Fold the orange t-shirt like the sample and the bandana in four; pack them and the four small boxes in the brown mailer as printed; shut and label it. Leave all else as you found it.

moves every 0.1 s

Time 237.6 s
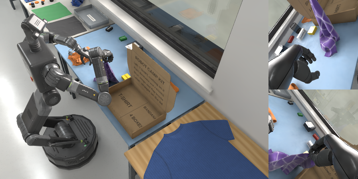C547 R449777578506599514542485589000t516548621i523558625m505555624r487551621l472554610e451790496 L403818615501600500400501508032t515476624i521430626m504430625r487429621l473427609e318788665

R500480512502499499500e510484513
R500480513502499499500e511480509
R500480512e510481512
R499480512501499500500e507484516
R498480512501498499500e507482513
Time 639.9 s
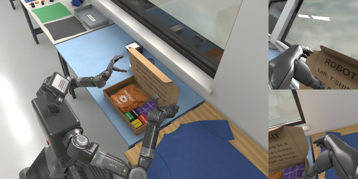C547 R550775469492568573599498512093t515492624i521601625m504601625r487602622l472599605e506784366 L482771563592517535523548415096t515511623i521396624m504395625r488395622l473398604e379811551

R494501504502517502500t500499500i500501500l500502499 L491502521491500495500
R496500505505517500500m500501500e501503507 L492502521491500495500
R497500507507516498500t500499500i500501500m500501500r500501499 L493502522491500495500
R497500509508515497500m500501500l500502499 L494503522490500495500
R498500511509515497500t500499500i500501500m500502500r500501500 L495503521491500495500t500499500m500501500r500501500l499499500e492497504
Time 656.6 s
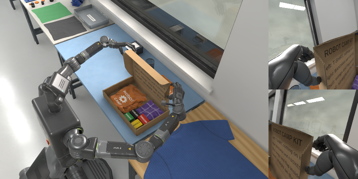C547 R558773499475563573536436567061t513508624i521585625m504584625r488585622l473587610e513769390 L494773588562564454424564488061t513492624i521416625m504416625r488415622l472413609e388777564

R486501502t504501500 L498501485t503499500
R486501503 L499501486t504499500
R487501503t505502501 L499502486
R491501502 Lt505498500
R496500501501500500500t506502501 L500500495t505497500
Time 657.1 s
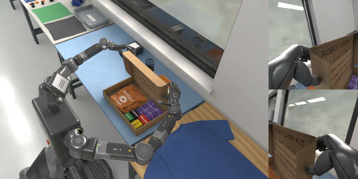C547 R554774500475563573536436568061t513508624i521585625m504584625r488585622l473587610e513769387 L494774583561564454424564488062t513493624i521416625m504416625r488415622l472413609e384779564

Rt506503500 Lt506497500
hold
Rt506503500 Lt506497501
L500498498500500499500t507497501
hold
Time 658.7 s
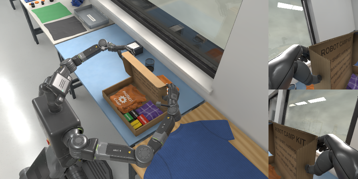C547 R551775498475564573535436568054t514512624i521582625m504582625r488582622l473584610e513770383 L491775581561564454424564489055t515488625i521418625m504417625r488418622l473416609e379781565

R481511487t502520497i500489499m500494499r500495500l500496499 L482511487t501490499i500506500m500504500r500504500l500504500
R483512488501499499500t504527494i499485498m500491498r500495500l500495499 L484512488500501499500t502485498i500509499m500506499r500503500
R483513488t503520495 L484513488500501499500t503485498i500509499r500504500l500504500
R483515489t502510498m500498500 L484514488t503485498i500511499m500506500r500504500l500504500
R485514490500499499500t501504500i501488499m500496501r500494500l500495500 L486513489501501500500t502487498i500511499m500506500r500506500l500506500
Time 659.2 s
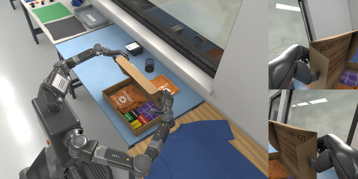C547 R542782491475563573533435568027t515531621i520575625m504573624r488576622l473577609e510774372 L482782575561564454425565491038t514477623i521424625m504424624r488424622l473422609e367785564

R490510494t500499501i501491499r500493500l500493500 L491508493i500510499m500505500r500506500l500506500
R496505498t499498501i500494499r500493500l500493500 Lt502493499m500504500r500506500l500506500
Rt499497501i500496500m500499500 Lt502496499i500506499r500505500l500504500
Rt499496501i500498500m500501500 Lt501499500i500504500m500500501
Rt500497501 Lt501500500i500502500
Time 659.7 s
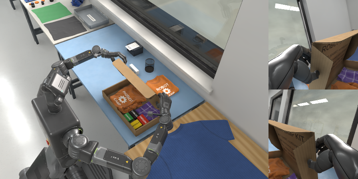C547 R540784489475564573532434568029t514526623i521572625m504570625r488568622l473570609e509775370 L479784574561565454424565492031t515475623i521428625m504430625r488432622l472430609e364786564

Rt501497501i500499500 Lt500501500i500501500l500501500
Rm500501500 Lt500502501m500499500
Li501500500
Rt502499500i500499500
Rt502499500i499500500 Lt502501500
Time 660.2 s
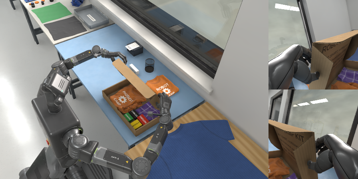C547 R540784489475564573532434568033t513523624i521572625m504572625r488567622l473569609e509775370 L479784574560565453424565492035t513478624i522428625m504428625r488433622l472431609e364786564

Rt502499500i499500500 Li499500500
hold
Ri501500500 Lm500499500
R496502499t502499501m500501501 L498503497
R491508495500499500500 L493509493
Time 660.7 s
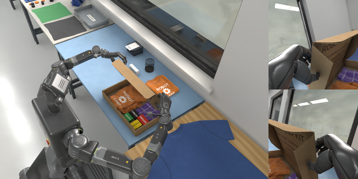C547 R539785489475564573532434569035t512522624i521572625m504572625r488567622l473569609e509775370 L479785573560565454424565492036t513479624i521428625m504427625r488433622l472431609e364786564

R487513492 L489514491501501499500
R486515492500499499500t503500500 L488515490
R487516492 L488515490
R488516493500499499500 L489516491501501500500
R488517493 L490516491
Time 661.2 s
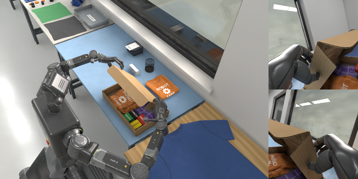C547 R533793485475565572530434569036t513522624i521572625m504573626r488567622l473569609e506779364 L473793569560565454425566495036t513479624i521428625m504427625r488433622l472431609e356789563

R489517493500499500500 L490517492501501500500
R489518494500499500500 L491518492
R490518495500499499500 L492518493500501499500
R490519495500499499500 L492519493501501499500t502500500
R491519495500499499500 L493520494501501500500
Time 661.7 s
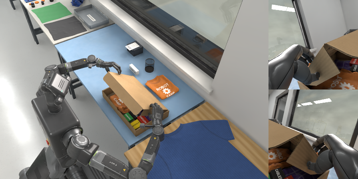C547 R528803481475565572528434570036t513521624i521572625m504573626r488567622l473569609e504783360 L468803565560565454425566497037t514480624i521428625m504427625r488433622l472431609e351792560

R492519496500499499500 L494519494501501500500
R493520496 L494520494
R493520497501499500500 L495520495500501500500
R494520498500499500500 L496520496500501500500
R496517498500499499500 L497517497
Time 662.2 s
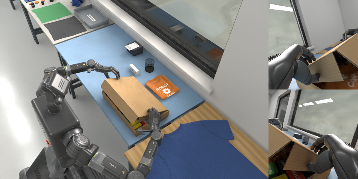C547 R525813479474565571526434570038t513519624i521572625m504573626r488569622l473569609e501789359 L465813563559566453425566498039t513482624i521428625m504427625r488432622l472431609e349796558

R497509499t502502500 L498510498
Rr500499500 Lt502499500i500497500m500498500r500497500l500496500
R499501501 L501501499500500500500r500493500l500492500
hold
R500499498r500500499 L500500501
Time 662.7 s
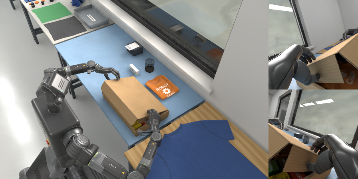C547 R525814479475565571525433570039t513518624i521572625m504573626r488569622l473569609e501791359 L465815563559566453425566499042t513482624i521425625m504425625r488425622l472423609e348797558

R503496493t502502500i500501500m500501500r500503500l499503501 L498500503
R502492489t502499500i500504500m500504500r500506500l499508501 L496499505t503499501
R496487486t503498500i500505500r500507500l500509500 L496499504
R487482484t501497500m500504500r500506500l500507499 L497500502
R478478481500500499500i500502500
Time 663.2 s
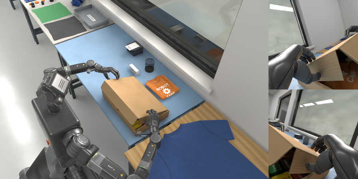C547 R522808473475565571525433570045t515517624i521577625m504577626r488577622l472579609e499787353 L464815565559566453425566498042t516481625i521425625m504424625r488424622l472423609e348797558

R472476479501499498500t500497500i500502500m500502500r500503500l500503500 Lt499500500m501501500
R470478478501499498500
R472482480i500502500m500502500r500502500l500502500
R477487486500499499500
R480493494500499499500t500499500 L500499500i501501500
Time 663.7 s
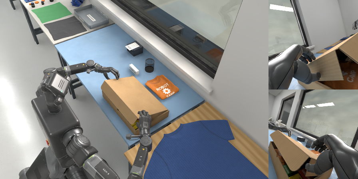C547 R508799463476566571522432570050t515514624i521579625m504580626r488580622l472582609e492777340 L463815565559566453425566498042t515481625i521425625m504424626r488424622l472423609e348797558

R479497503501500499500 Lm500502499
R476499513501500499500
R472499522500499499500
R469499528500499499500
R468499530 Li499500500
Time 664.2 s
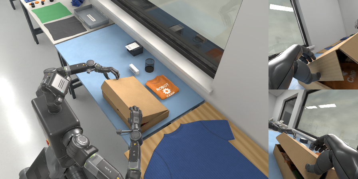C547 R494799473477566572521431570051t515514624i521579625m504580626r488580622l472582609e495778344 L463815565559566453425566498041t515481625i522425625m504425625r488424622l472423609e348797558

R470499530500500499500 Lm499501500
R474499529
R477501528
R478502527
R480503527
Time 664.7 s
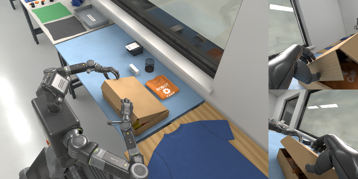C547 R480799489477566572520431570051t515514624i521579625m504580626r488580622l472582609e506774361 L463815565559566453425566498041t515481625i521425625m504425625r488424622l472423609e348797558

R482503525
R485503522e510502530
R489502516e506501523
R495503511e503502515 Lm500502501e501503499
R503506508e501507509 Lm501502501
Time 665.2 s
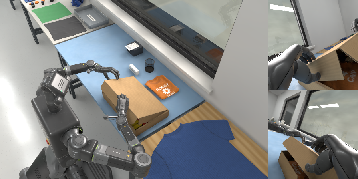C547 R475802499477566572520431570051t515514624i521579625m504580626r488580622l472582609e511775375 L463815565559566453425567498041t515481625i521425625m504425626r488424622l472423609e348797558

R506507505e500508504
Re500504501
R501500499 Lm500502499
hold
Lm500501499
hold
hold
R501499499
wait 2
